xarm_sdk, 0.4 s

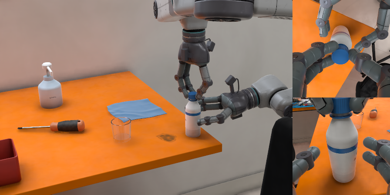R 430 466 58, 11 98 -17, 99 -11 0, 62, tips 0 -40 146, 12 39 147, -12 40 147. L 433 473 126, 0 0 -100, -94 -34 0, 14, tips 0 17 144, 12 -12 145, -12 -15 145. Camera -586 1021 578, 86 -35 -37, -39 -92 -4
right.set_servo_cartesian([430.0, 465.5, 58.0, 179.5, -80.1, 84.3])
right.set_gripper_position(420)
right.move_thumb(0.0, -40.2, 145.9)
right.move_index(11.5, 39.1, 146.8)
right.move_middle(-11.5, 39.5, 146.6)
left.set_servo_cartesian([433.1, 472.8, 126.2, -179.9, -0.2, -70.0])
left.set_gripper_position(94)
left.move_thumb(0.0, 17.2, 144.5)
left.move_index(11.5, -12.1, 145.3)
left.move_middle(-11.5, -15.5, 145.4)

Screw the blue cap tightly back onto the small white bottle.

right.set_servo_cartesian([430.1, 465.8, 63.5, 179.6, -80.1, 84.2])
right.set_gripper_position(419)
right.move_thumb(0.0, -40.4, 145.9)
right.move_index(11.5, 38.7, 146.7)
right.move_middle(-11.5, 39.1, 146.5)
left.set_servo_cartesian([431.6, 472.1, 127.5, -180.0, -0.1, -69.7])
left.set_gripper_position(1)
left.move_thumb(0.0, -6.9, 132.5)
left.move_index(11.5, 2.7, 139.3)
left.move_middle(-11.5, 5.6, 136.4)
